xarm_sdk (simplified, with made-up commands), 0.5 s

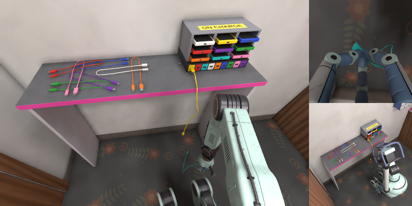R 272 -195 257, -15 -4 -99, 53 84 -11, 0, tips 0 -3 144, 5 9 146, -6 9 146. Base. Head -15 50. Camera 99 190 1253, 62 -17 -77, -26 -97 0
arm.set_servo_cartesian([272.0, -195.1, 257.1, -173.4, -6.1, 146.7])
arm.set_gripper_position(2)
arm.move_thumb(0.0, -3.2, 143.9)
arm.move_index(5.3, 9.0, 146.4)
arm.move_middle(-5.8, 9.0, 146.4)
base.move(0.0, 0.0, 0.0)
head.move(-15.1, 50.0)

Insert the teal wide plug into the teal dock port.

arm.set_servo_cartesian([275.9, -193.6, 316.9, -172.3, -5.9, 146.7])
arm.set_gripper_position(15)
arm.move_thumb(0.0, 10.0, 135.5)
arm.move_index(-8.1, -3.9, 135.5)
arm.move_middle(7.0, -5.8, 135.4)
